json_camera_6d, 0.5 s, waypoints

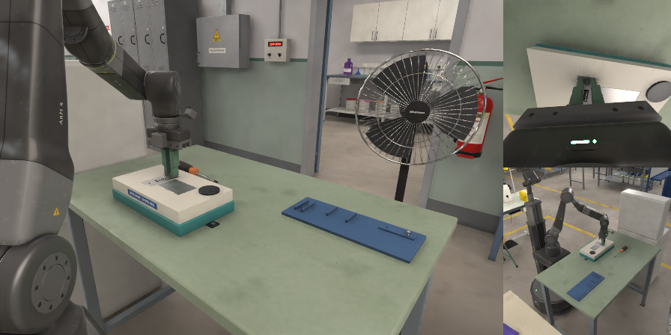R -217 11 858, -1 94 33, 89 16 -43, 13. Base. Camera 371, 1 -94 -33
{"arm": {"position": [-0.217, 0.011, 0.858], "rotation": [0.462, -0.288, 0.839, 0.887, 0.160, -0.434], "gripper": 0.013}, "base": [0.000, 0.000, 0.000]}

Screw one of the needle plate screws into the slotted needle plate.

{"arm": {"position": [-0.218, 0.011, 0.858], "rotation": [0.933, -0.111, 0.342, 0.359, 0.310, -0.880], "gripper": 0.000}, "base": [0.000, 0.000, 0.000]}
